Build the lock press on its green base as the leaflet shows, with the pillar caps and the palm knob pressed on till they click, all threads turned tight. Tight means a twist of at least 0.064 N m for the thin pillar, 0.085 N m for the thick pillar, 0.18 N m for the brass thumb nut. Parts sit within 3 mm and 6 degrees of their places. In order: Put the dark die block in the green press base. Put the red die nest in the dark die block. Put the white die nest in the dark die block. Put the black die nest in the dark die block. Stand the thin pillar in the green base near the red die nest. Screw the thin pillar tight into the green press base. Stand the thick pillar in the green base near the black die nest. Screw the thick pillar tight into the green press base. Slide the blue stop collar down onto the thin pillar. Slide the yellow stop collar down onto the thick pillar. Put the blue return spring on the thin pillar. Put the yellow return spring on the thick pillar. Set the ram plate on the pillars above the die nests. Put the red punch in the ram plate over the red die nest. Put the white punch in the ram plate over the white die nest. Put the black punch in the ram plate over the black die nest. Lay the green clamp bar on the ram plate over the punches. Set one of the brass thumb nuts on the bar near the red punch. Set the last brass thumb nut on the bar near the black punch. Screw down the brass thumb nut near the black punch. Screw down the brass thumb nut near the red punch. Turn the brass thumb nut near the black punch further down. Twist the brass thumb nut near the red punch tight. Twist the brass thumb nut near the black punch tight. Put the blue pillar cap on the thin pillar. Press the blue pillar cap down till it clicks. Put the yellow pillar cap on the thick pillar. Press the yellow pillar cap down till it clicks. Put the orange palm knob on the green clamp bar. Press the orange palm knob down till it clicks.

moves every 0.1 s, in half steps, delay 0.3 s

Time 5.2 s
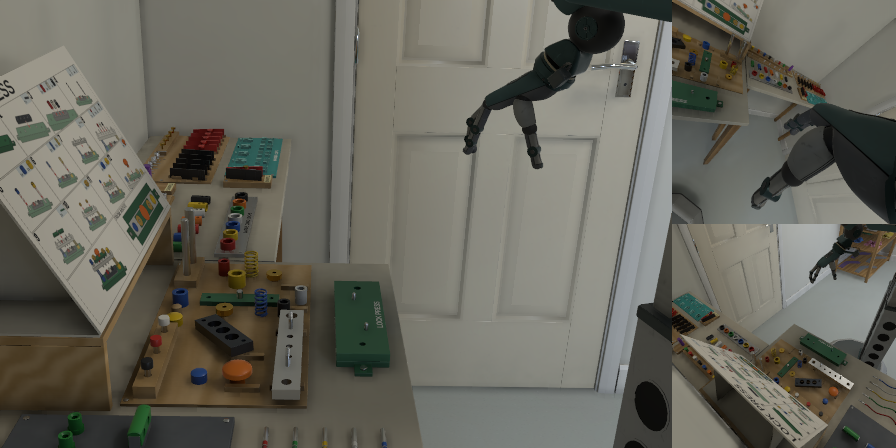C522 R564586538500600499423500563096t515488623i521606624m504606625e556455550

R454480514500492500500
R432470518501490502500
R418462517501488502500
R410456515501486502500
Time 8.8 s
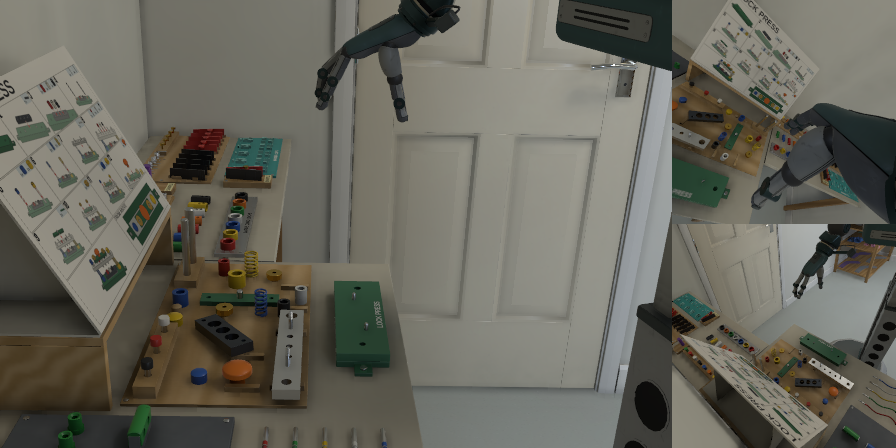C522 R507565519492600502403492522096t515488623i521606624m504606625e562430511

R500540500e502540499
R500540500e502542501
R500542500e500542500
R500542500e500542500
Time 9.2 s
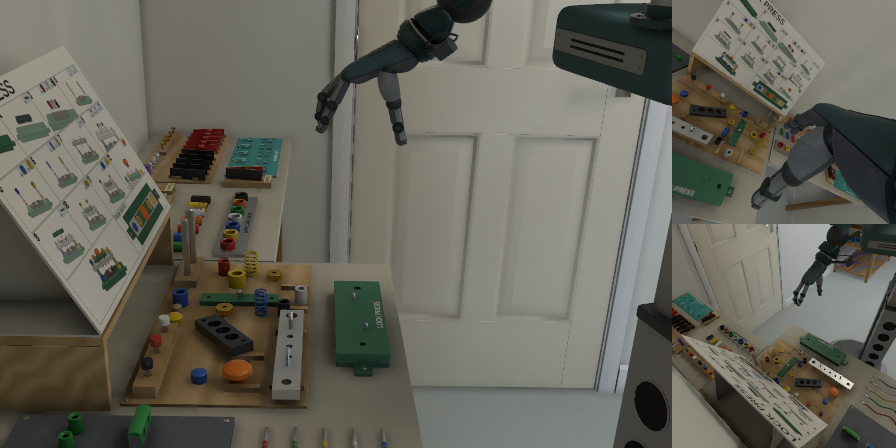C522 R507573519492600502403491522096t515488623i521606624m504606625e562439511

R500542500e500542500
R500540500e502542501
R502542501e500542500
R502540501e500542500
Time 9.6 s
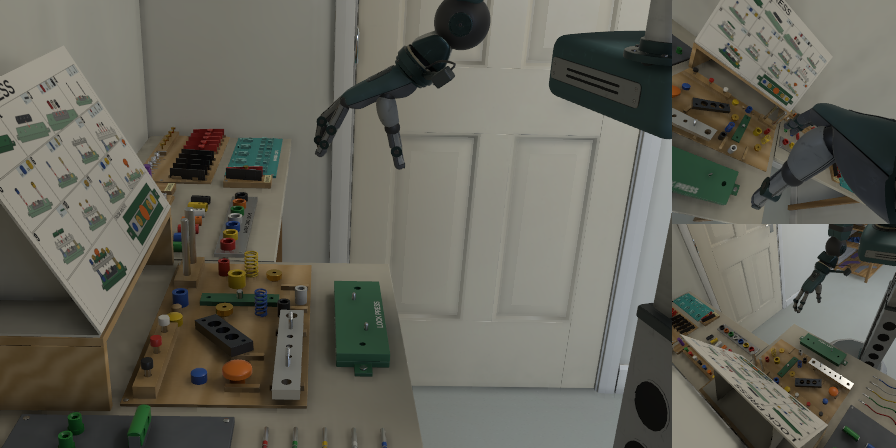C522 R507583519492600502403491522096t515488623i521606624m504606625e562448511

R500540500e500540500
R500540500e500540500
R500538500e502538499
R500528500e509532497
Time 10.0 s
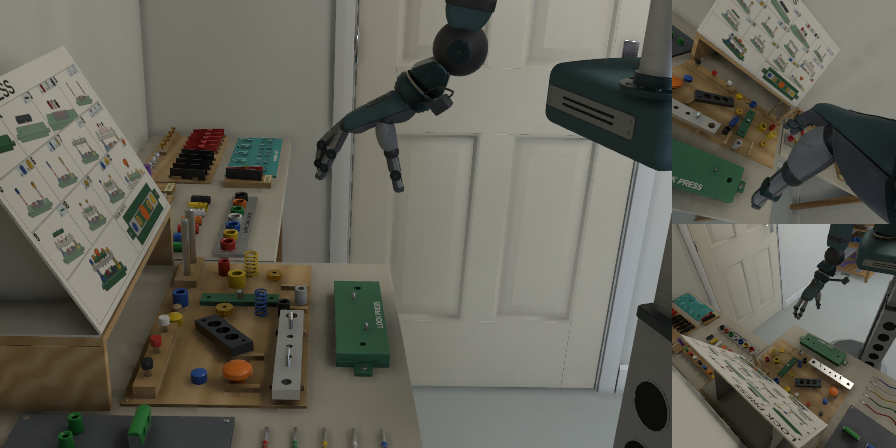C522 R507592519492600502403491522096t515488623i521606624m504606625e562456511

R500518500e509520497
hold
hold
hold
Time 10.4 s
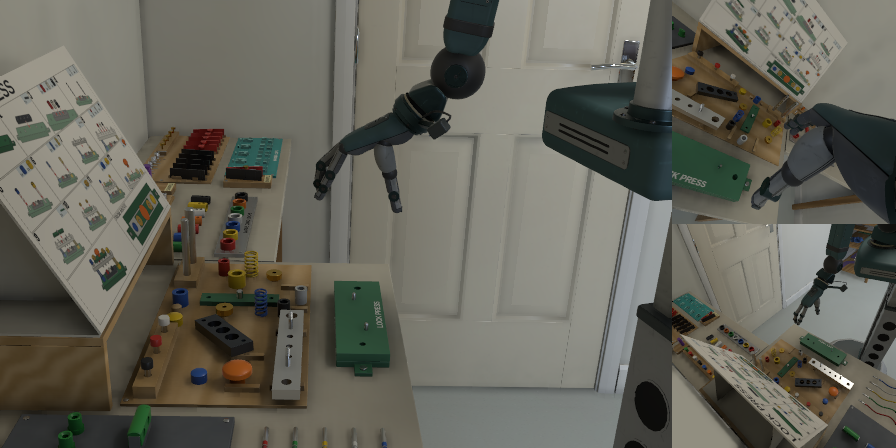C522 R507599519491600502403491522096t515488623i521606624m504606625e563464511

hold
hold
hold
hold
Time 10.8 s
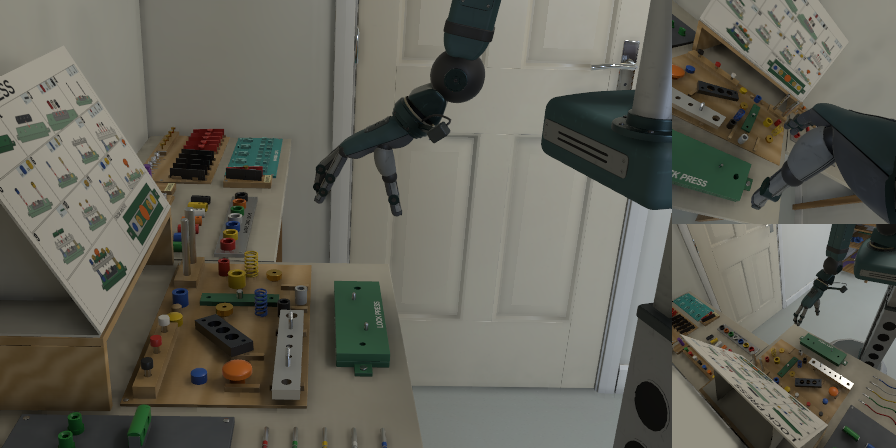C522 R507600519492600502403491522096t515488623i521606624m504606625e563465511

hold
Rm500499500
Ri498500500m500485500
Ri496500500m500453485
Ri495500500m501445465
Rm502457453
Ri498500500m502481463
hold
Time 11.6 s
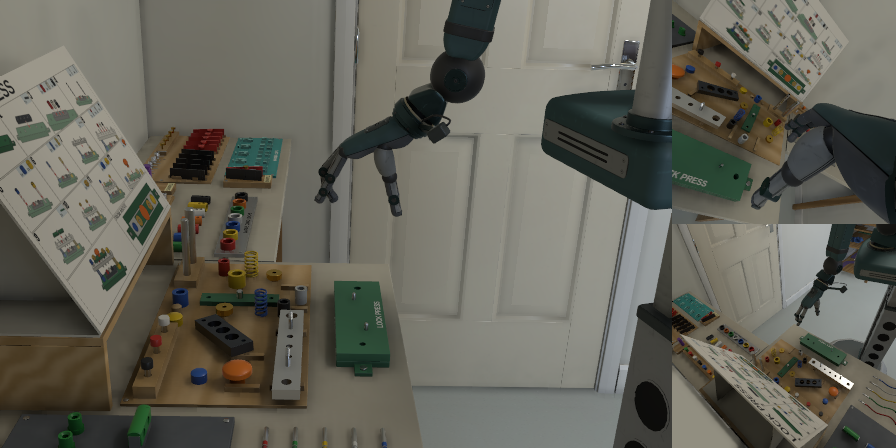C522 R507600519492600502403491522087t515488623i518605624m504574619e563465511

hold
hold
R487492488504492499500t500511501i499489501
R472486475507484498500
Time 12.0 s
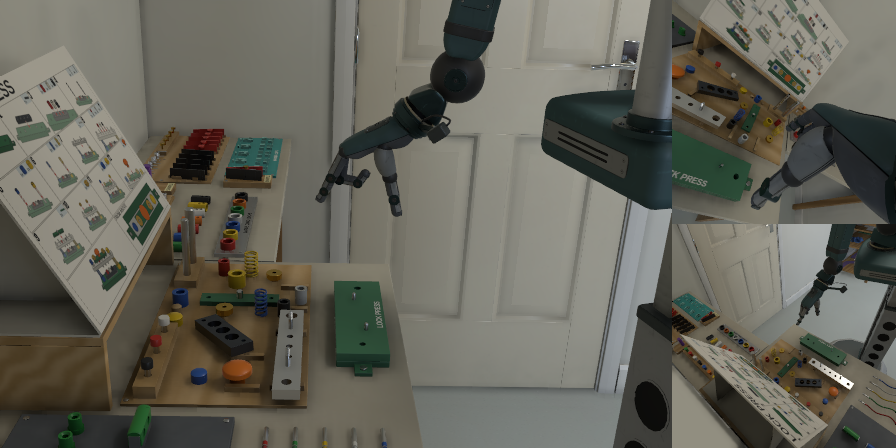C522 R507600519492600502403491522072t515488623i516605624m506544575e563465511

R455486462511476497500t500515501i500487501
R443490452513470498500t500512500i500487500
R437494446516466496500t500513500i500487500
R435498443516466496500t500513500i500488500
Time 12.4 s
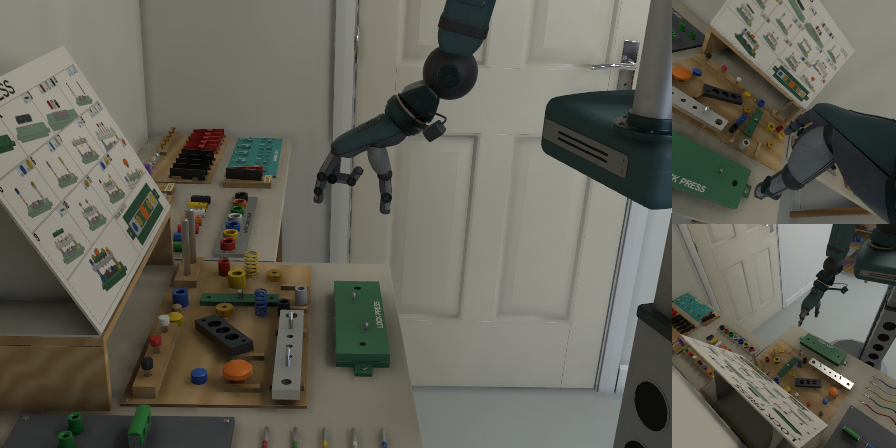C522 R503599516492600505401492514057t515498624i515595625m506544575e564465509

R436498442517466499500t500507500i500494500
R436500442516466501500t500512499i501488499m500500498
R434504441516468501500t500502500i500496500m500500499
R432510440517468499500t500502500i500498500
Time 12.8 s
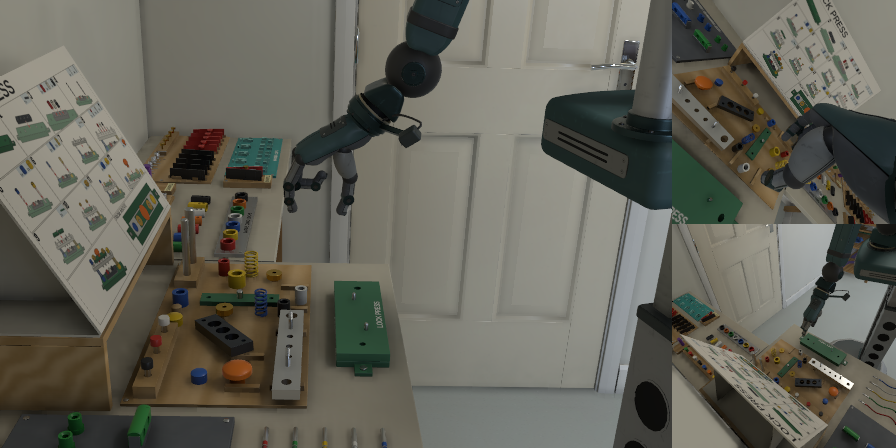C522 R490598506493599514401494489034t515513624i515580625m506544575e561467503

R433522438517468499500t501509499i501491499
R435536439516468501500t502526494i503474493m500500497
R439554445516472503500t499500500i500502500m500500501
R448572451514476502500t499492501
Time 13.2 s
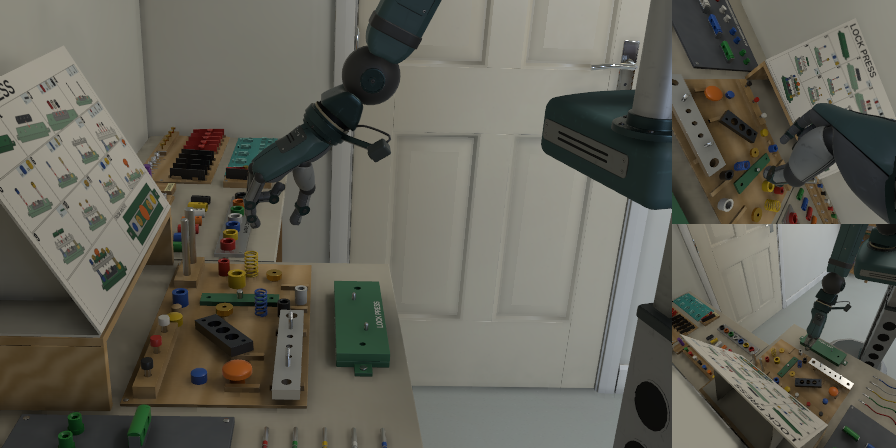C522 R476599494489596525407498464026t515518624i515574625m506543573e555472497

R461588463510482501500
R476596474506488502500i499506501
R487586486504494501500
R495568494
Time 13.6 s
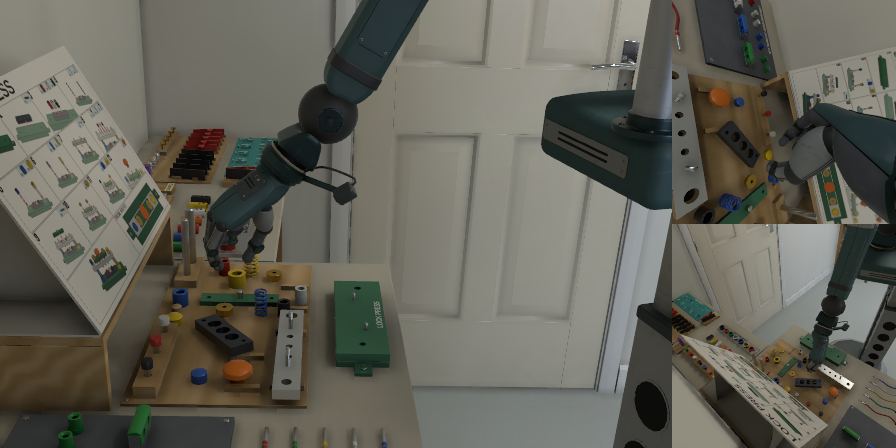C522 R463611484483593532416503447020t515523624i516572625m506543574e546486491

R499538498
R501512498499500502500
hold
R502498499
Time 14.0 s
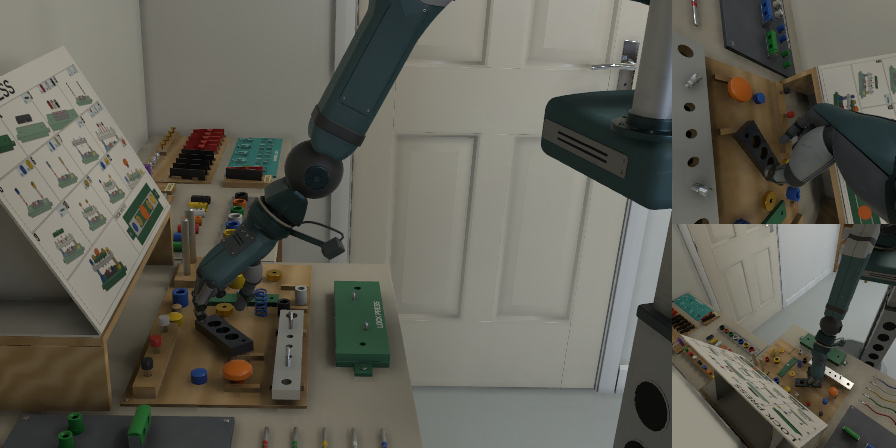C522 R460628481482592534418505443025t515519624i515575625m506543574e539501489

hold
hold
hold
hold
hold
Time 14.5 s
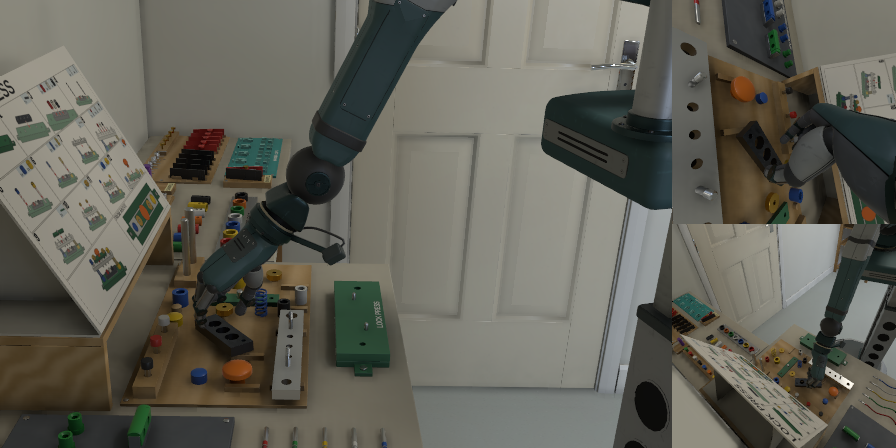C522 R460628481481592533418504443025t515519624i515575625m506543574e539503489

R500512500
R499526502
R501532502
R502528501
R500516500
hold
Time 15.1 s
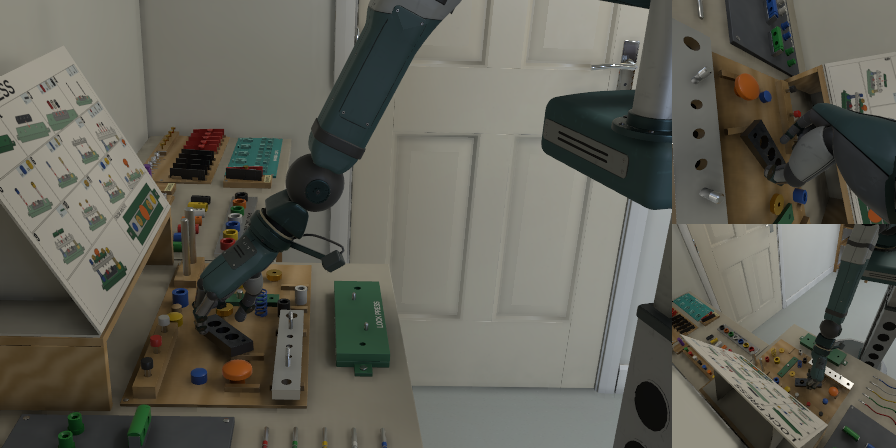C522 R460632481481592533418504443025t515519624i515575625m506543574e538505488

R500500500
hold
Rt500505500i500495500
hold
Ri500495500
Rt500504500i500495500
